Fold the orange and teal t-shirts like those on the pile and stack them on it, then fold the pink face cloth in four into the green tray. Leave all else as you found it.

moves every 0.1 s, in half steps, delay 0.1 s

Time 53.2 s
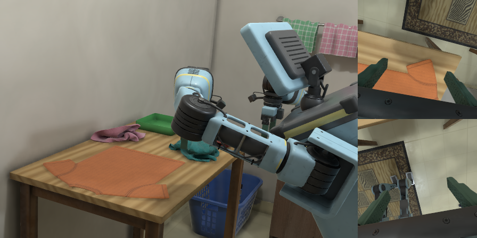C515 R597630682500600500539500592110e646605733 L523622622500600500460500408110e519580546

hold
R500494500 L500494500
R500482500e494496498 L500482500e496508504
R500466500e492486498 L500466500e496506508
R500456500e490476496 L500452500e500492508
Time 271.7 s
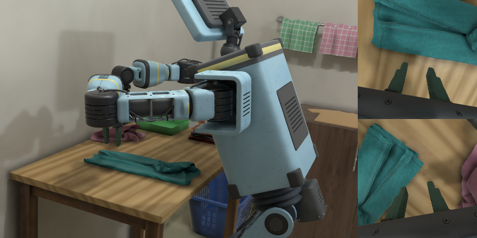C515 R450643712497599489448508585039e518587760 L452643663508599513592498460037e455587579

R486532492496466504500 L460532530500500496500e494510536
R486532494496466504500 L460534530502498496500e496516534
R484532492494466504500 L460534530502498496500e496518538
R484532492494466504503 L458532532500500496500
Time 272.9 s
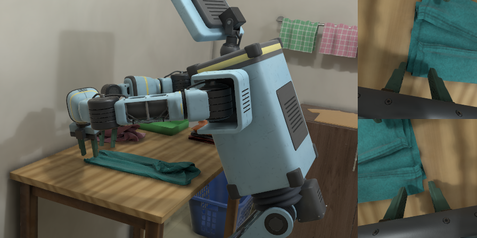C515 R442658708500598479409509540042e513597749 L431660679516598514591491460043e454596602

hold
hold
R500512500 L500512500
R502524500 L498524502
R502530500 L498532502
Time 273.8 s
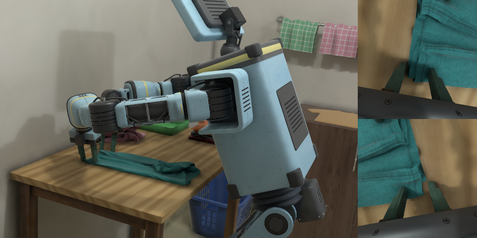C515 R442664708500598479409508540042e514600748 L431666680516598514591491460043e455599603

L500504500
L500506500
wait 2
R502506498498500498495 L500506498500500500494
R502506498498500498490 L502506498500500500489
R504506498
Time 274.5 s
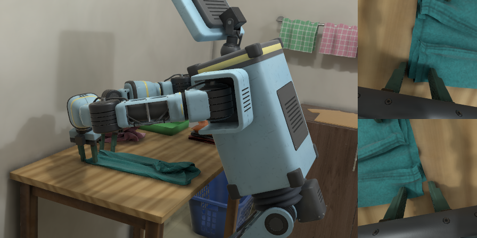C515 R442664708499598479409508540033e514601749 L431666680515598514591492460033e455599602

R506506496500500498490 L504504498500500498490
R508506496500500498490 L506504498
R506504496500498498497 L504506498500500500497
R506504496 L504506498500500500490
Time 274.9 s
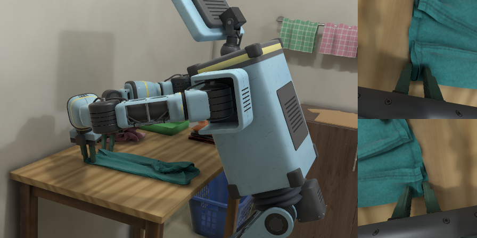C515 R442664708499598479409508540023e514601749 L432666679516598514591491460020e455599602

R506504496498500498494 L502506498500500500495
L502506498500500500504
R502504498500500500496 L504506498500500500495
R504504498500500500500
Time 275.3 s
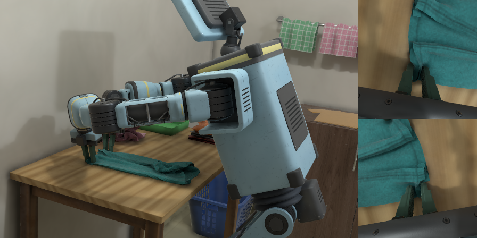C515 R443664707500598479409509540011e514601749 L432666679515598514591491460017e455599601

R504504500500500500496 L504506498
R502504500e500494502 L502506498500500500497
R500504500500500500503 L504506498
hold
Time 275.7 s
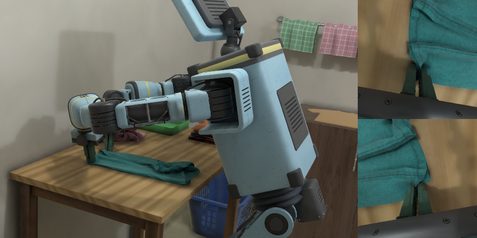C515 R444664707500598479409508540005e514600750 L433666679515598514591491460007e455599601

hold
R502504500500500500495
hold
hold
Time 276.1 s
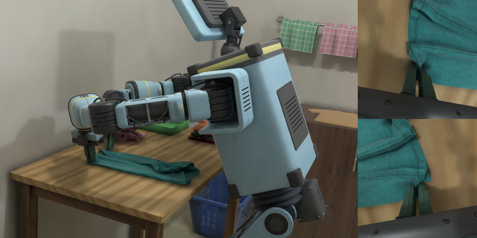C515 R444664707500598479409508540003e514600750 L433666679515598514591492460007e455599601

hold
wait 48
R502496500 L504496498500500502500
R506486498502500502500 L506486496500500504500
R506478496502500504500 L506478496502500504500
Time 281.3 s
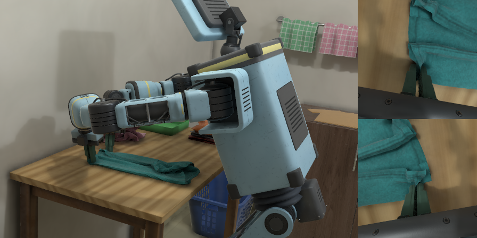C515 R444664707500598479409508540002e515599751 L434665678514598514591492460007e455598599

R508474496502500506500 L508474498502500504500
R512472494502500506500 L512472496502500506495
R516470492502500506500 L516470494502500506500
R516468492502500506500 L518468492504500506500
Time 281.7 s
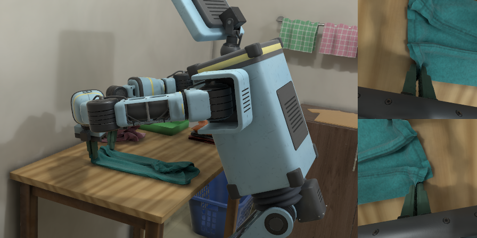C515 R447658706495598481408503540002e517597756 L436659677510598516592497460005e454595595

R516470492502500506500 L518470492504500506500
R510482496 L512482496
R504494498 L504494498
hold
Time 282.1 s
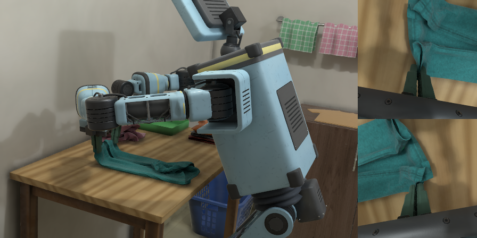C515 R450653705492598482408500540002e518595759 L439654676507598518592500460005e454593591

hold
hold
hold
R514486494502500506500 L514486494502500506500
R530472486504500512500e514478528 L528472488504500512500
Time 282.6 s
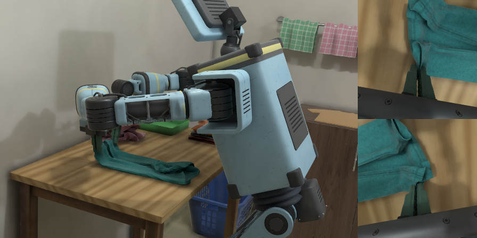C515 R450653704492598482408500540002e519594760 L439654676507598518592500460005e454593590

R536464484506500514500 L536464484506500514500
R536466484506500512500 L536466484506500512500e502478466
R536470482506500512500 L536472484506500512500
R540476482504500512500 L540478484506500512500
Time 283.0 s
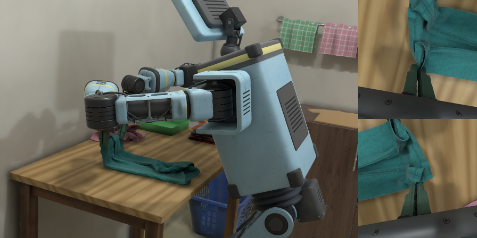C515 R458645701482597487409488540002e522589765 L447646673497598522591511461005e455588582

R542478480504500512500 L542480482504500512500
R538480482506500510500 L540480484504500512500
R524490488504500506500 L524488490
R508498496 L508496496502500502500
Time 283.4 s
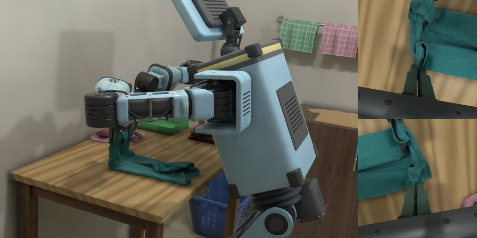C515 R466641697474596491410479539002e524587768 L456642669489596525590521461005e455587578

L498500500
hold
hold
hold
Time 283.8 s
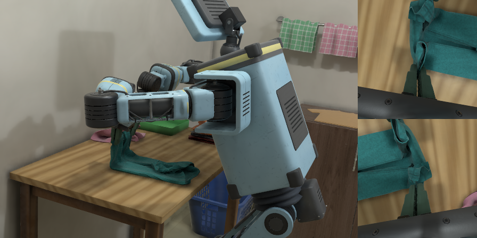C515 R466641697474596491410479539002e524587768 L456642669489596526590521461005e456587577

B496500500
B486500500
B471500500
B457500500
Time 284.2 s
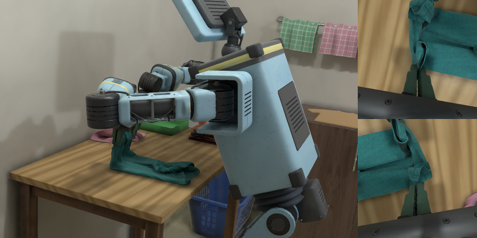C515 R471642695474596490410480539002e529587765 L460643667490596526590520461005e461587575

B447500499
B443500499
B443500500
B448500500
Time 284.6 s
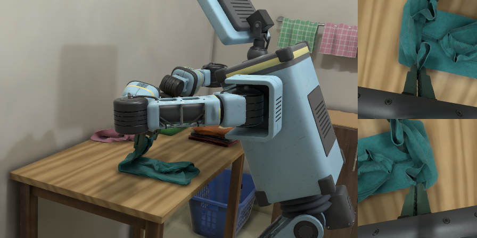C515 R494641685473596491410479539002e551587756 L483642657489596526590521461005e483587566

B457500500
B469500499
B485500500
hold
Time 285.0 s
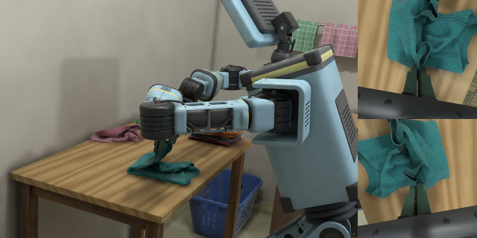C515 R508641680473596491411479539002e565587750 L497642651488596526590521461005e496587560

hold
hold
hold
hold
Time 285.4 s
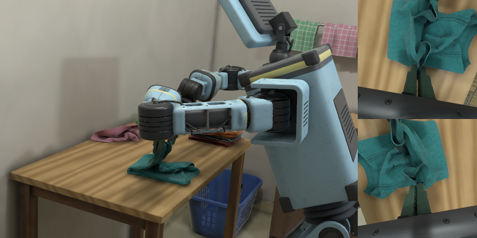C515 R506641680474596491410479539002e564587751 L496642652489596526590521461005e495587560

hold
hold
hold
hold
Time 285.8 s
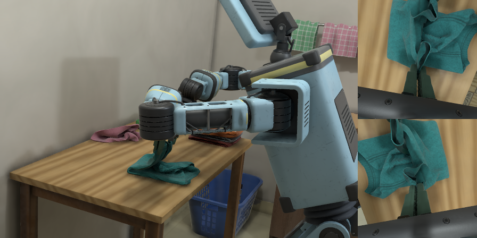C515 R506641680474596491410479539002e564587750 L496642652489596526590521461005e495587560

R518506494502500504500 L516506494502500504500
R534512490504500508500 L532512488504500510500
R542514488504500512500 L540514486504500512500
R542512486504500512500 L540516486504500510500
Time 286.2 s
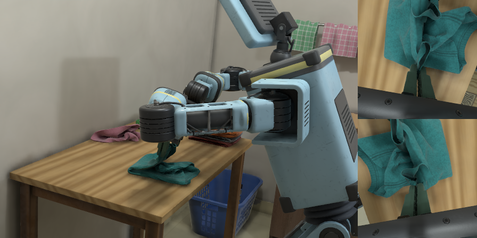C515 R512643678468595493412473539002e565589752 L501644650484595528588527462005e496589558

R538518486506500510500 L536520486504500510500
R534520484506500508500 L532522484504500510500
R532522484504500510500 L532524484504500510500
R532522486504500510500 L532522488504500510500
